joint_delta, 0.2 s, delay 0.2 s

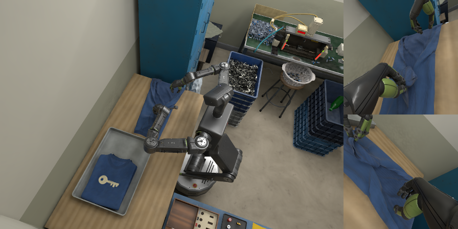R joints 71 79 -77 129 62 -58 39, 416 -272 902, 0 0 -100, 95 31 0, 26, tips 15 26 124, 21 67 126, 4 68 126, -13 68 121, -28 70 109. L joints 91 31 -96 117 59 -58 51, 433 -7 909, 1 0 -100, -72 69 -1, 0, tips 17 -39 125, 24 -53 126, 8 -50 127, -13 -47 122, -28 -49 109. Torso joints 373. Base. Camera 50 928 2490, 16 -52 -84, -90 -42 9

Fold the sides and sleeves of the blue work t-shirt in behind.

R500500500500500500500499t500500500i500500500m500500500r500500500l500500500 L531517523433601516383500t502463481i495520491m497512493r500499500l500499500 B500500500
